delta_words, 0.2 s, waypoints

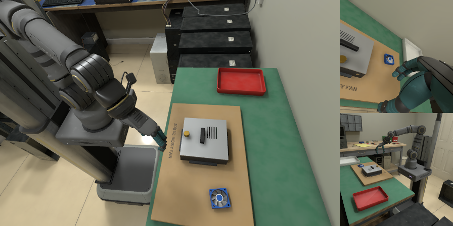R -92 396 221, -1 100 0, 80 1 -60, 54, tips 13 5 105, 20 70 106, 5 73 105. Base. Camera 574, -9 79 61, 99 11 0

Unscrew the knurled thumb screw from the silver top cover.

R right 37 down 8 away 34 cw 28 tipright 1 close 19t500512500i500493500m500492500
